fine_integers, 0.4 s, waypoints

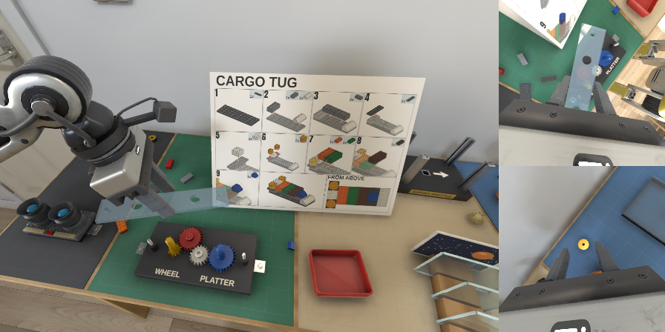R 416 -711 867, 32 -42 -85, -80 -60 0, 49. L 347 114 946, -3 -31 -95, -99 -15 8, 43. Base. Camera 119 -8 1263, 67 -7 -74, -10 -100 0
41593,-71135,86691,25073,-12618,7180,4873,34677,11397,94553,21865,-18622,2535,4286,0,0,0

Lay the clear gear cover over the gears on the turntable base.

41574,-71132,86709,25073,-12619,7183,4873,29850,8015,90988,17230,-21873,3691,3290,-16,8,-1
